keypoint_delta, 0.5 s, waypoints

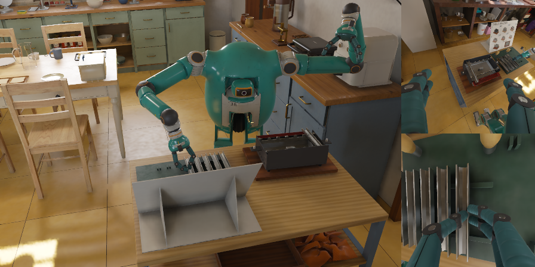R -82 903 1252, 27 94 -19, -94 22 -27, 0, tips 0 -9 145, 12 7 146, -12 7 146. L 599 511 1509, -31 65 -70, -95 -12 30, 126, tips 0 75 145, 12 -74 147, -12 -74 147. Base. Camera 940, -1 51 86, 100 3 0

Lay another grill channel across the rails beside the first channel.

R500459500500500500500500500t500519489i500486493m500485493 L499500500 B500500500
